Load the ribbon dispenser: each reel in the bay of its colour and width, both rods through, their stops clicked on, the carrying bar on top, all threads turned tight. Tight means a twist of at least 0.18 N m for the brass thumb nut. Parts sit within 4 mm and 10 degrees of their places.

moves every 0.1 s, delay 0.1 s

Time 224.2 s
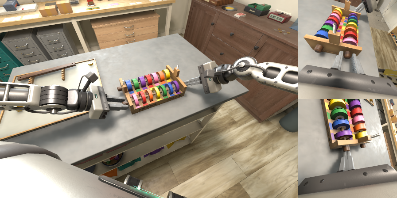C552 R540600349437567539470433568000e607540267 L477599320575557533541499409027e378533276 E518552

L492501496
L489501494
L488501495
L490501497
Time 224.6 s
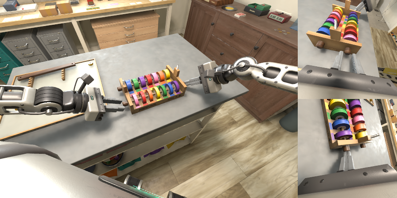C552 R540600349437567539470433568000e607540267 L473600318575557533541499409027e376532271 E518552

hold
L499500500
hold
hold
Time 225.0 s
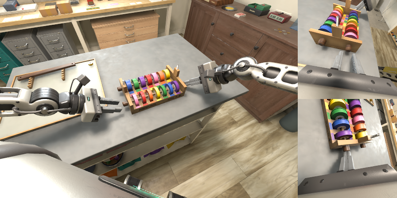C552 R540600349437567539470433568000e607540267 L471600318575557533541499409027e376532269 E518552

hold
L500500500500500500473
hold
hold
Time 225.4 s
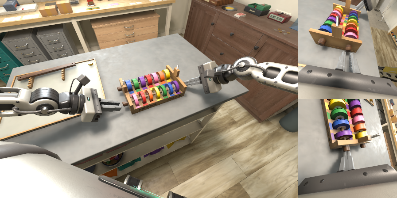C552 R540600349437567539470433568000e607540267 L471600318575557533541499409000e376532269 E518552

hold
L501500500
L502501501
L503502501
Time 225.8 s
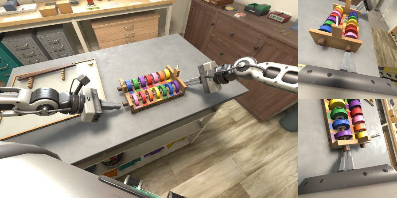C552 R540600349437567539470433568000e607540267 L472600318575557533541499409000e376532270 E518552

L503502501
R499500500 L504501502
R497500499499499501500 L506501503
R496500499 L507501503
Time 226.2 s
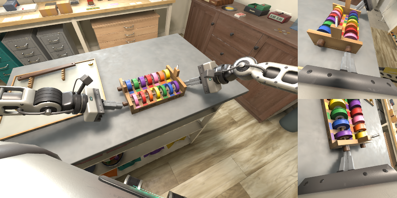C552 R540600349437567539470433568000e607540267 L473601319575557533541499409000e376532272 E518552

R493501497499498502500 L507499503501500499500
R491501496 L508497503
R489502495 L509496504501501498500
R488502495499497502500 L509496504
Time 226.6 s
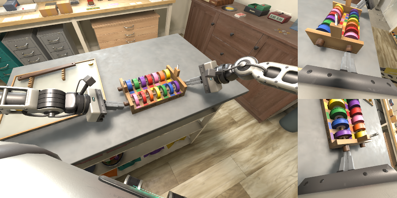C552 R541599350437567539471433568000e607540267 L474602319575558533541499409000e377533275 E518552

L508495504
R489501495 L505494503
R492501496499498500500 L501493501
R494501496499499500500 L498494499501501499527
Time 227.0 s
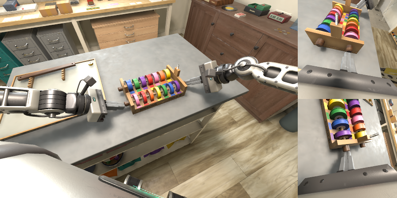C552 R540600350437567539470433568000e607540267 L474601319575557534541500409000e377533274 E518552

R496500497500499500500 L495496498
R498500499 L494498499
hold
hold
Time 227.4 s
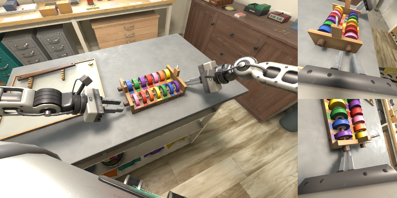C552 R540599349437567539470433568000e607540267 L473600319575556534541500409027e376532272 E518552

R498500499499500500500
hold
R498500499
hold
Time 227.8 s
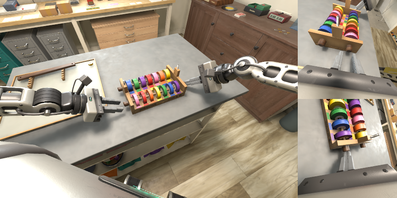C552 R540599349437568538470433568000e607540267 L472600319576556533540500409027e376532272 E518552

hold
R501499500 L494499501499500501500
R505497502 L489497503499500502500
R508496503 L488496503499500502500
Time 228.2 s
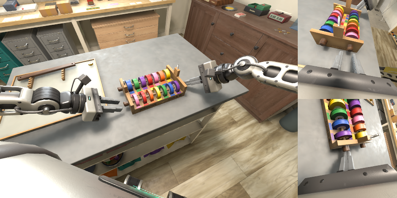C552 R541599349437568538470433568000e607540267 L471600319575558533541500409027e376531271 E518552

R508496503 L488496504499500502500
R508496503 L487496504499501502505
R514490504 L476495512498501506500
R523481505 L459493523495500511500
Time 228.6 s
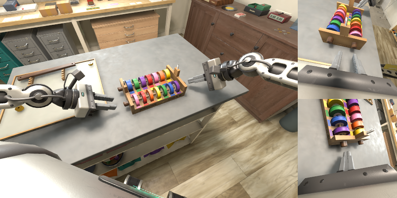C552 R546596351437568538470433568000e608539266 L463598322571563531540500408032e375529265 E518552

R529473504 L450493529494500513500
R531469503 L449495531495500513500
R526473503 L449496533495500513500
R519480502e504489496 L449497534495500512500
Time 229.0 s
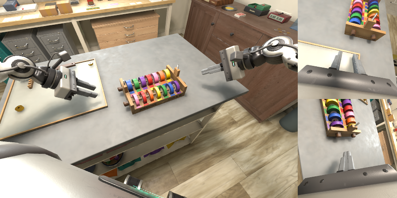C552 R558584353437568538470433568000e611535263 L440595336558578525540500408032e374528263 E518552

R511488501 L450497534495500511500
L450497534495500511500
R501500500 L450498535495500511500
L450499535496500512500
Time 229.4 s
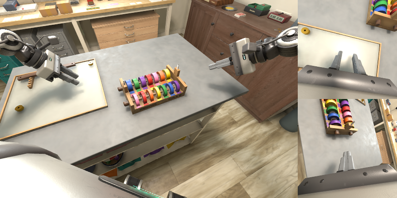C552 R561581353437568538470433568000e612532263 L420593349546587519540499408032e376529269 E518552

L450500535496500512500
L450501535495500513500
L453503533495500514500e521504540
Re501498500 L457504530495500514500e526501541
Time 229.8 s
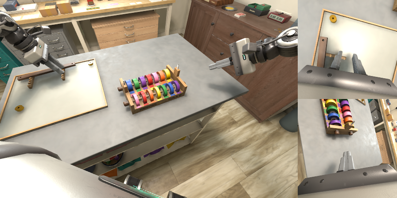C552 R561581353437568538470433568000e612533262 L396594366528595511540499408032e384533288 E518552

L462505527495500513500e530502542
L470506522496500510500
L479507515498500507500
L489505507
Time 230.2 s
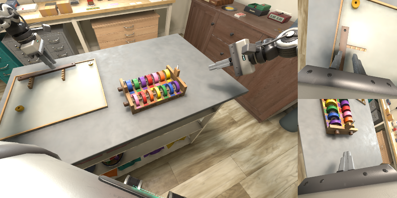C552 R561581353437568538470433568000e612533262 L382596375515599505540499408032e396534304 E518552

hold
hold
hold
hold
hold
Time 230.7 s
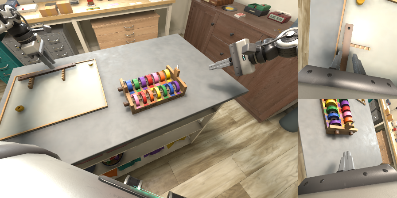C552 R561581353437568538470433568000e612533262 L382597376513599505540500408032e397534305 E518552

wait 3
L499496502500497500500
L498493504500494500500
L499498504500494500500
L500505502
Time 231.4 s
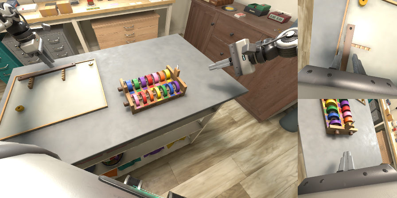C552 R561581353437568538470433568000e612533262 L381595377513599506545500411032e398534306 E518552

L500506501500499500500
hold
hold
hold
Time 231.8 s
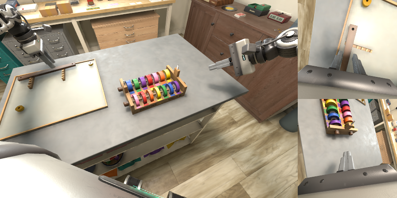C552 R561581353437568538470433568000e612533262 L381597377513599507546500411032e399534306 E518552

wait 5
L500510499
L500519499
L500520501
L501516501
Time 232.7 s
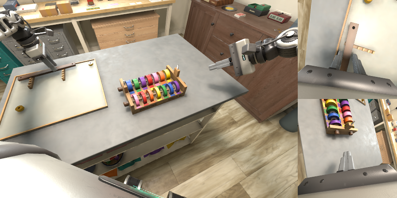C552 R561581353437568538470433568000e612533262 L381603377513599506547500411032e401537307 E518552

L502509501
hold
L500500500
L500500499500500501468
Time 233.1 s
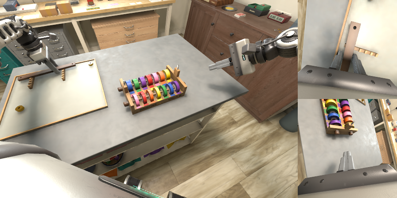C552 R561581353437568538470433568000e612533262 L381605377513599507547500412032e402539308 E518552

hold
L499499500500500500500
hold
hold
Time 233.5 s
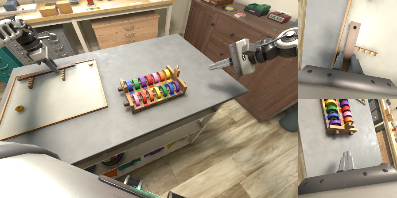C552 R561581353437568538470433568000e612533262 L381605377512599507547500411023e401538307 E518552

hold
L502487500
L505476499
L517476496500501500500
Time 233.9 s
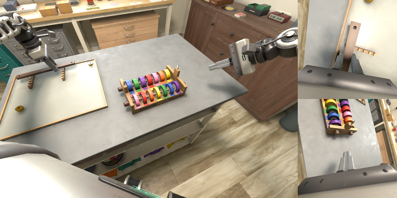C552 R561581353437568538470433568000e612533262 L382601377512599507546500411023e400537307 E518552

L529481493
L536484491
L545485489500501499500
L553486487
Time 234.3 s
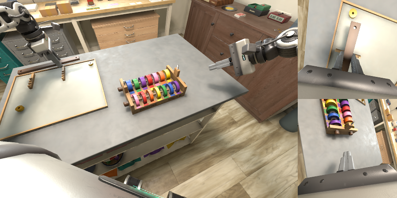C552 R561581353437568538470433568000e612533262 L398592373512599507545501411023e390532298 E518552

L556487487499501500500
L557488487
L557489486e502495504
L556490486500501499500e504495507
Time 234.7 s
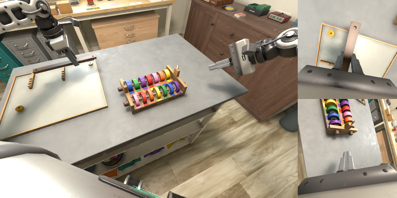C552 R561581353437568538470433568000e612533262 L420587368512599506545500411023e389531297 E518552

L556491487e510497511
L556491487e513496513
L556491487500501500500
L556492487
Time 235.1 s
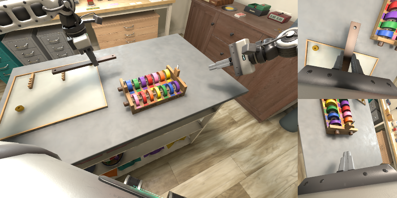C552 R561581353437568538470433568000e612533262 L445583362512599506544500410023e393528301 E518552

L556492486
L556493486
L556493487500501499500
L556494487e535493522
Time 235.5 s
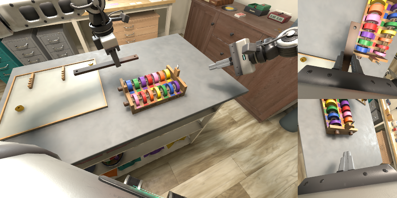C552 R561581353437568538470433568000e612533262 L473579356512599506543500410023e406527312 E518552

L557495487500501500500
L556495487
L555497487
L552499487500501499500
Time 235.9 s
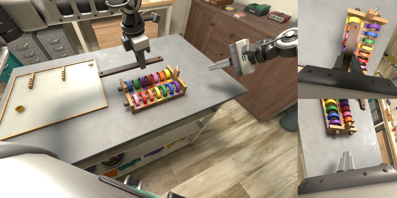C552 R561581353437568538470433568000e612533262 L498578350512599506542500409023e424525321 E518552

L539502490
L525504494500501500500
L511503497
L503501499
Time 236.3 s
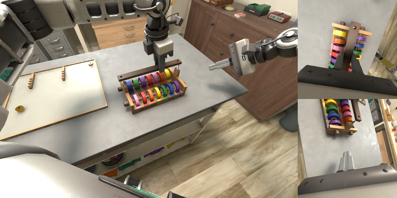C552 R561581353437568538470433568000e612533262 L511579347512599506541500409023e434525323 E518552

hold
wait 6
L501500501
L502501501
L502502501
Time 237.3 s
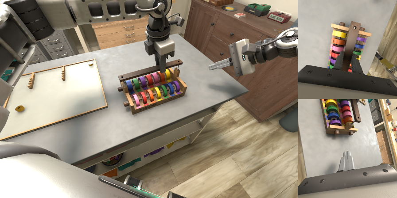C552 R561581353437568538470433568000e612533262 L511579347512599506541500409023e435525323 E518552

L501504500
L500508500
L500512500
L500514500
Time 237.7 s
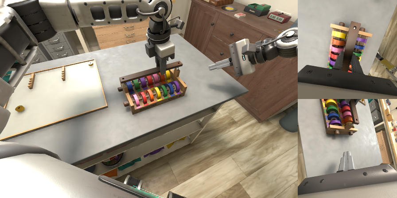C552 R561581353437568538470433568000e612533262 L511582347512599506541500409023e436527324 E518552

L500514500501500500500
L500508500
hold
hold
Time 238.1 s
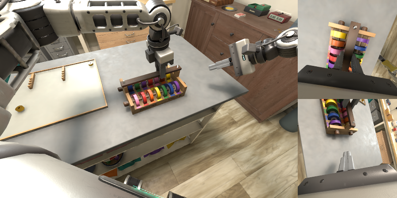C552 R561581353437568538470433568000e612533262 L511586347512599507541501409023e435529324 E518552

L500500500500500500519
hold
hold
hold
L500494500
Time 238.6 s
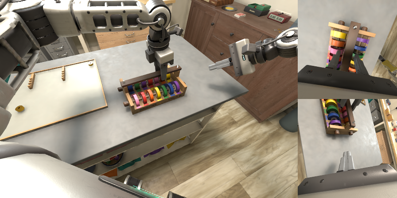C552 R561581353437568538470433568000e612533262 L511586347512599507541501409042e435529324 E518552

L500482500
L492475504500500499489
L476476511500500498500e478489495
L461484519500500498500e466492491
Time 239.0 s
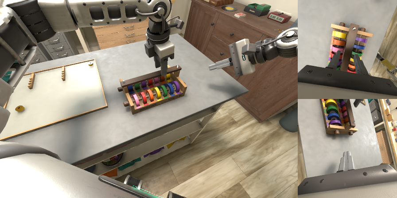C552 R561581353437568538470433568000e612533263 L509578349513599507541501409031e430525322 E518552

L452496523501500498500
L448505525
L447509525500500499500
L448510525500500499500
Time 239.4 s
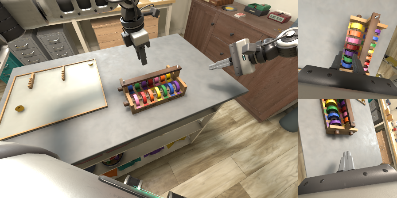C552 R561581353437568538470433568000e612533262 L490576357516598508541501409031e418525318 E518552

L448511524501500499500
L448512524501500499500
L448513525500500499500
L449513525500500499500
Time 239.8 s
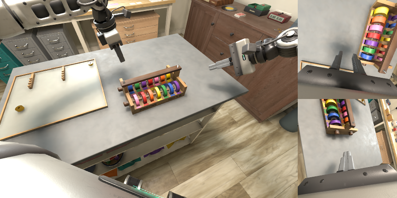C552 R561581353437568538470433568000e612533263 L464582370518598508541500409031e405529311 E518552

L449514524501500499500
L449514524501501499500
L449515524501501499500
L450517524501500499500
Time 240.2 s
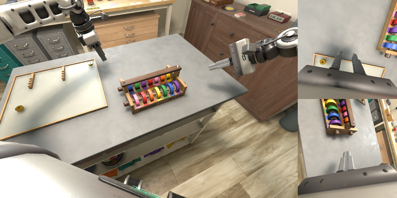C552 R561581353437568538470433568000e612533262 L441588380520598509540500408031e402532309 E518552

L451518524501500498500
L459518520
L472516514501500499500
L485510508501500499500
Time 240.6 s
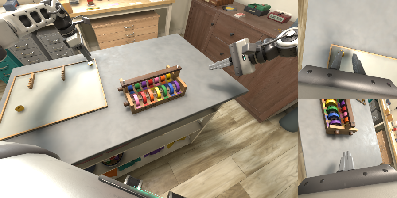C552 R561581353437568538470433568000e612533262 L421596389523597509540499408031e408536313 E518552

L495504503
L500501501
hold
hold
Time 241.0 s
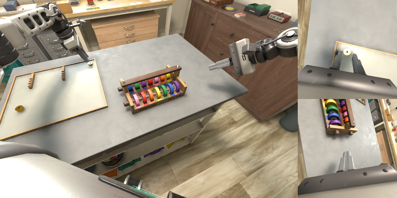C552 R561581353437568538470433568000e612533262 L419598391524597510540499408031e410537314 E518552

hold
L502508502
L505517503
L505519502
